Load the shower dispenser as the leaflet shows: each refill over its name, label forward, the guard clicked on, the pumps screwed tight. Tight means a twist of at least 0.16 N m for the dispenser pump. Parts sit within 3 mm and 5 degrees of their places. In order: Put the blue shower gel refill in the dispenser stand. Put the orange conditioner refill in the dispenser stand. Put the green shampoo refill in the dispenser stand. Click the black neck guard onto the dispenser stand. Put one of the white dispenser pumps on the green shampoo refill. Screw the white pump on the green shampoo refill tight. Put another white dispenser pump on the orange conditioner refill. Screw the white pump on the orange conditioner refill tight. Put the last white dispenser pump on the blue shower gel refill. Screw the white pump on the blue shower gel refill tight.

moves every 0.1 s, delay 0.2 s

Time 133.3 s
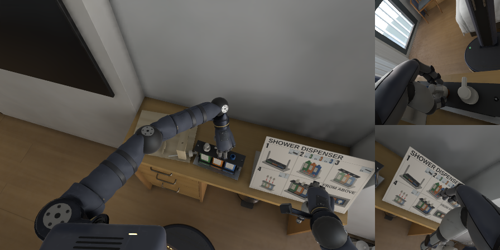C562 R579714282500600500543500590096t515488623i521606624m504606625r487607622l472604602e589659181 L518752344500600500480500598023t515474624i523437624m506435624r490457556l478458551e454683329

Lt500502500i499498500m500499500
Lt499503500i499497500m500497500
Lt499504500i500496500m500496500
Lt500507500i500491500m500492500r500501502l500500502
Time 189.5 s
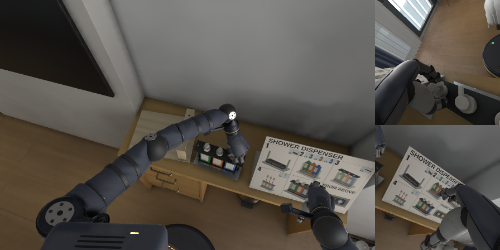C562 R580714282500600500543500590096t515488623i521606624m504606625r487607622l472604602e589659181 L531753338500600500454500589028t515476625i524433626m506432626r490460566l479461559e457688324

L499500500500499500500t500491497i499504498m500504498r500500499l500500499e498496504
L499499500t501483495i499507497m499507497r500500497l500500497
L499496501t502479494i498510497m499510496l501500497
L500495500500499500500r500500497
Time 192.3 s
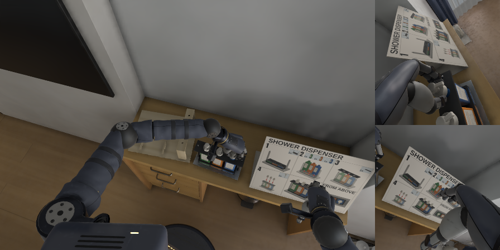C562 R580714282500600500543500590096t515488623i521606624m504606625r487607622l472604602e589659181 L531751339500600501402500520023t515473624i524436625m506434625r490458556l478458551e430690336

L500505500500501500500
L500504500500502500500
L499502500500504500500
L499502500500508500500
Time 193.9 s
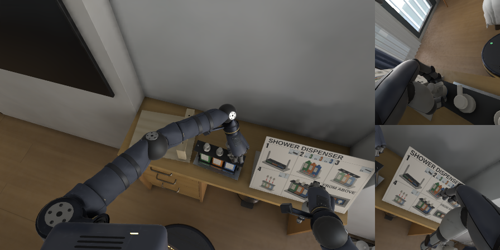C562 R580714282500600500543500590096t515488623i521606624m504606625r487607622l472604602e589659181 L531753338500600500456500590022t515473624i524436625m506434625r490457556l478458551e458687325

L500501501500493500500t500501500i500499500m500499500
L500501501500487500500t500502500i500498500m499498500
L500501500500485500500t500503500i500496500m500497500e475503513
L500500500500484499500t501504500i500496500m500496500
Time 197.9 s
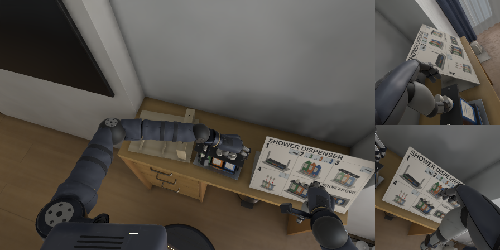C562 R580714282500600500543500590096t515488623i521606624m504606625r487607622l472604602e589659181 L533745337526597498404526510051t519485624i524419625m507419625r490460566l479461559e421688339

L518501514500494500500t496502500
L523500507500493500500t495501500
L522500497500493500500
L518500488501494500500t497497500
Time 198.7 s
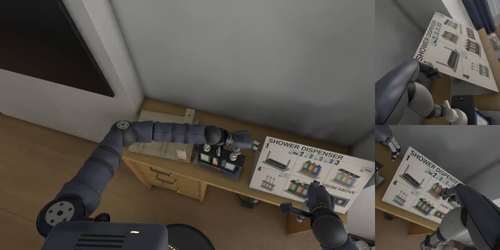C562 R580714282500600500543500590096t515488623i521606624m504606625r487607622l472604602e589659181 L545745339525597503404525492052t507487624i524419625m507419625r490460566l479461559e430689337

L477501492500493500500t507503501e477514497
L475502503500493500500t505504501e476510498
L479502514500493500500t503505500
L485501521499493500500t501505500
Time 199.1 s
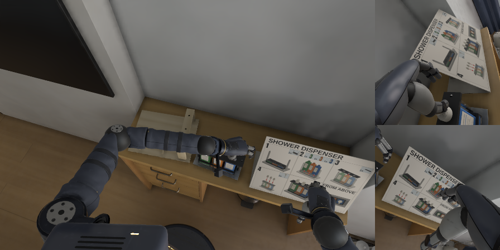C562 R580714282500600500543500590096t515488623i521606624m504606625r487607622l472604602e589659181 L538745334525597505405526482048t516483624i524419625m507419625r490460566l479461559e424694336

L496501523500494500500t499504500
L505501524500494501500t497504500
L514500518500494501500t496502500
L520500512500493500500t495500500
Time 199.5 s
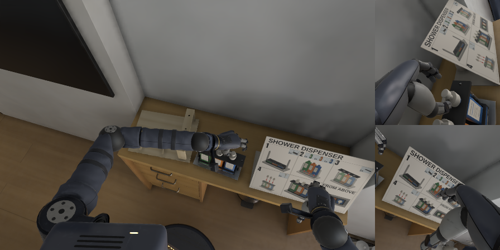C562 R580714282500600500543500590096t515488623i521606624m504606625r487607622l472604602e589659181 L534746343525597507407526473053t519488625i524419625m507419625r490460566l479461559e419696336

L522500502501493499500t495498500
L520500493501494500500t496496500
L514501484500494500500t499495500
L508500478500494499500t502494500
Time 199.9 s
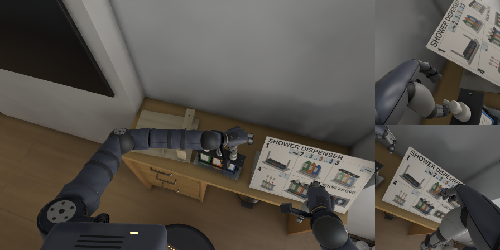C562 R580714282500600500543500590096t515488623i521606624m504606625r487607622l472604602e589659181 L541746346524597510410525464057t513492624i524419625m507419625r490460566l479461559e427697334

L498500476500494499500t505496500
L489499479500494500500t507500500e493510496
L491493488t507504500e495501501
L497486497499498501500t505506500
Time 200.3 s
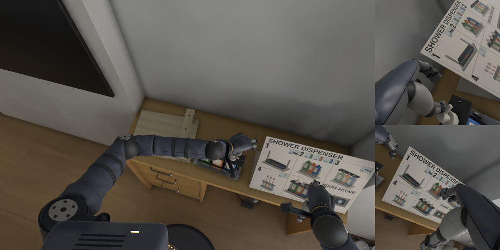C562 R580714282500600500543500590096t515488623i521606624m504606625r487607622l472604602e589659182 L543746339523597512414526456047t511481624i524419625m507419625r490460566l479461559e430702330

L493490502496500506500
L484500503493502512500t499502500
L479505504492503515500
L479505503492502515500
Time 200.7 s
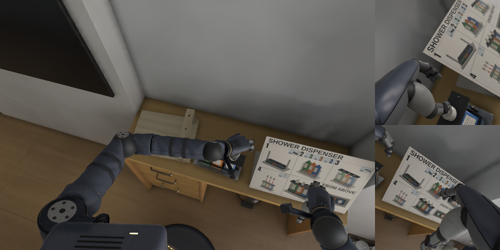C562 R580714282500600500543500590096t515488623i521606624m504606625r487607622l472604602e589659181 L539742338517598509413519454052t517486624i524419625m507419625r490460566l479461559e429700332

L486503501495502509500
L495500500498501503500
hold
hold
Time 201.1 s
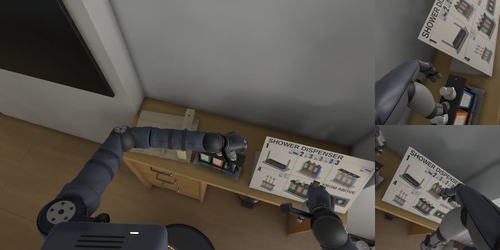C562 R580714282500600500543500590096t515488623i521606624m504606625r487607622l472604602e589659181 L531744339500600500410500456052t516487624i524419625m507419625r490460566l479461559e429694335

hold
hold
L499509500t499495500i500505500m500505500
L499518500
L500523499i500505500m500505500
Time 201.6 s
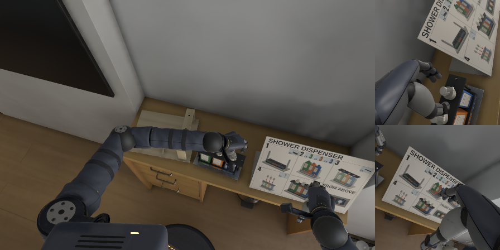C562 R580714282500600500543500590096t515488623i521606624m504606625r487607622l472604602e589659181 L531744339500600500410500456052t516487624i524419625m507419625r490460566l479461559e429694335

L501521500t500496500i500505500m500504500
L500516500i500505500m500504500e501504498
L500510500t500497500i500505500m500504500
Lt500497500i500505500m500504500
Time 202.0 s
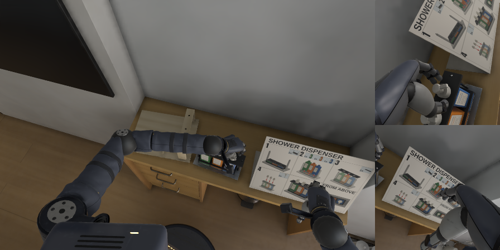C562 R580714282500600500543500590096t515488623i521606624m504606625r487607622l472604602e589659181 L531752339500600500410500456041t515482624i524426625m507426625r490460566l479461559e429698333

Lt500497500i500505500m500504500
L499499500500501500500t500497500i500505500m500504500
Lt500497501i499506500m500504501
Lt500497501i499500500m500504501
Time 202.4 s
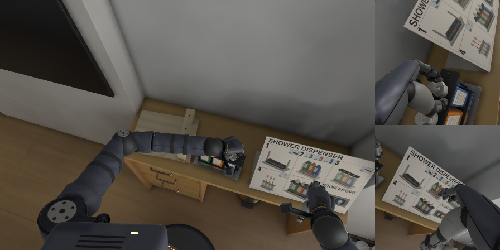C562 R580714282500600500543500590096t515488623i521606624m504606625r487607622l472604602e589659181 L531755339500600500410500456032t515478624i524432625m507431625r490460566l479461559e429699333

L500500500500502500500t500496500m500505500
L499500500500508500500t500498499i500503499m500502499
L499501500500514500500t501485496i499510498m499508497r500500499l500499499
L499501499500518500500t502474492i498515496m499513494r500500497l500500497
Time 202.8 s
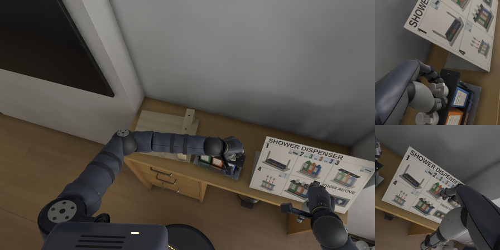C562 R580714282500600500543500590096t515488623i521606624m504606625r487607622l472604602e589659181 L532755339500600500409500458026t515475625i524433626m507434626r490460566l479461559e429698333

L499500499500519500500t502471490i498516495m499514494l501500497
L499500500500519501500t502471489i498516494m500515493r500500497l501499497
L500500500499518501500t502468487i497518493m500516492r500500497l501499497
L500500499499518500500t501467486i497519493m500517492r500500497
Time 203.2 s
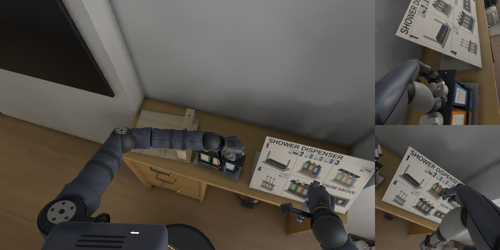C562 R580714282500600500543500590096t515488623i521606624m504606625r487607622l472604602e589659181 L531755339500600501402500480022t516473624i524435626m506436625r490460563l479461557e428695335

L499500499500519500500t501465485i497520493r500500497l500500498
L499500499500519500500r500499497l500500498
L499500499500519500500
L499500498500519500500
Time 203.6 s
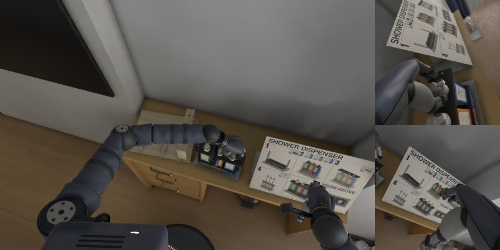C562 R580714282500600500543500590096t515488623i521606624m504606625r487607622l472604602e589659181 L531755339500600500400500507022t518472624i524435625m506436625r490460560l479460554e429693335

L499500498500519500500t497466485i496521492r499499498l500499499
L499499498500520501500
L499500498500519501500
L499500498500512500500t495466485r500498499l500499499
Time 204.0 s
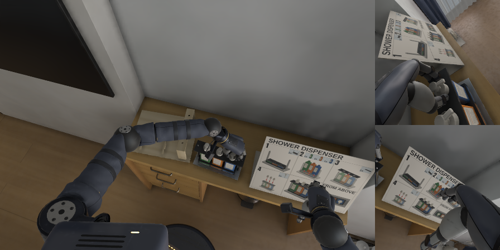C562 R580714282500600500543500590096t515488623i521606624m504606625r487607622l472604602e589659181 L532755339500600501406500533021t520472624i524435626m506436625r490459557l479460552e433694334

hold
L499499499500502501500
Lt493466485
hold
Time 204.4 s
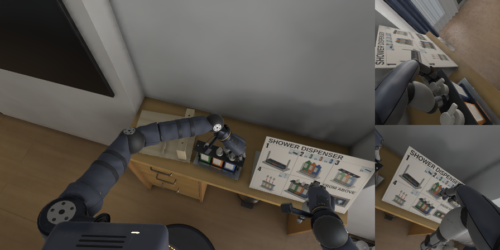C562 R580714282500600500543500590096t515488623i521606624m504606625r487607622l472604602e589659181 L532755339501600501412500548022t521472624i522435626m507436625r490457556l478458551e436694333

Lt494473490i499516495m499512495
L498500499500500500500t497491498i500506499m500504499e499497502
Lt500501500i500499500m500499500
L499501499t500502500i500498500m501498500
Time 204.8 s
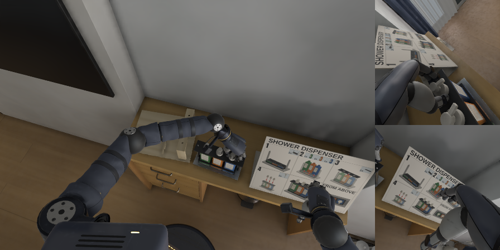C562 R580714282500600500543500590096t515488623i521606624m504606625r487607622l472604602e589659181 L532755339500600500413500549022t521472624i522435626m506436625r490457556l478458551e437694333

L499501499t500503500i499497500m501497500
Lt500504500i499496500m500496500
Lt497508500i500492500m500490500r500502504l500501504
L499500501501499500500t495506500i501494499m499490499r500501503l500501503
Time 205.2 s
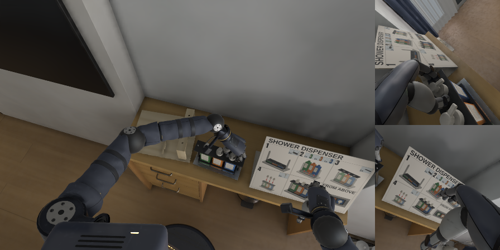C562 R580714282500600500543500590096t515488623i521606624m504606625r487607622l472604602e589659181 L532755339500600500413500549027t521475624i522432626m507434625r490457556l478458551e437693333

Lm500495500r500502506l501502506
L500499500500500500500t497501500i501499500r500501504l500501503
Lt498500500i501500500r500500504l500500503
Lr500500502l500500502
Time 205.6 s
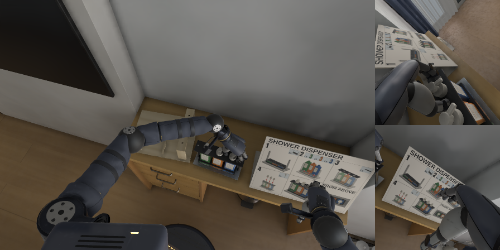C562 R580714282500600500543500590096t515488623i521606624m504606625r487607622l472604602e589659181 L531755339500600501412499548043t517482624i523425625m506423625r490459560l478460555e436693333

Lr500500502
Lr500500502
L499494500t500501500i500499500m500499500r500500502l501500501
L499484499r500501501
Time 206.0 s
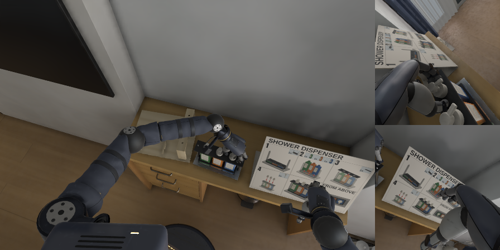C562 R580714282500600500543500590096t515488623i521606624m504606625r487607622l472604602e589659181 L531755339500600501413500549042t515482624i524425625m507424625r490459564l478460558e437693333

L499470499
L499457500
L499452500
L500453500e498475509
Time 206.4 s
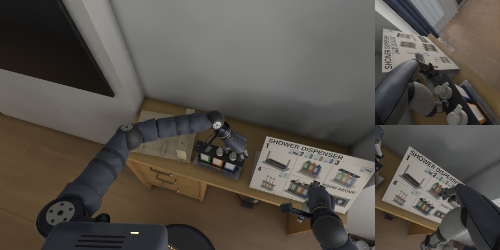C562 R580714282500600500543500590096t515488623i521606624m504606625r487607622l472604602e589659181 L531746338500600501413500548044t515483624i524424625m507423625r490460566l479460559e435690335

L500462500
L500472500
L500484499
L500493500
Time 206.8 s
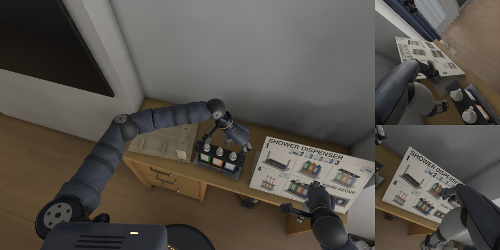C562 R580714282500600500543500590096t515488623i521606624m504606625r487607622l472604602e589659181 L531729339500600501413500548044t515483624i524424625m507423625r490460566l479460559e434681339

hold
hold
hold
hold
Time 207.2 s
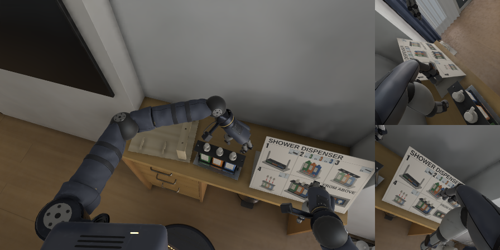C562 R580714282500600500543500590096t515488623i521606624m504606625r487607622l472604602e589659181 L531725338500600501413500549044t515483624i524424625m507423625r490460566l479460559e434679339

L500500500
hold
hold
hold
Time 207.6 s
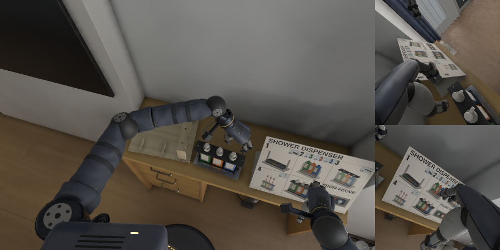C562 R580714282500600500543500590096t515488623i521606624m504606625r487607622l472604602e589659181 L531725338500600501413500549044t515483624i524424625m507423625r490460566l479460559e434679339

hold
hold
hold
hold
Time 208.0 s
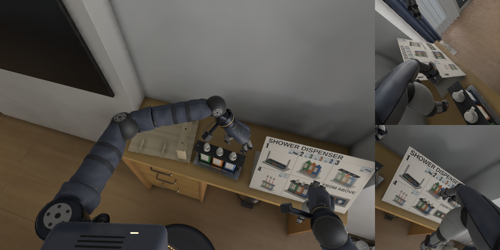C562 R580714282500600500543500590096t515488623i521606624m504606625r487607622l472604602e589659181 L531725338500600501413500549044t515483624i524424625m507423625r490460566l479460559e434679339

done
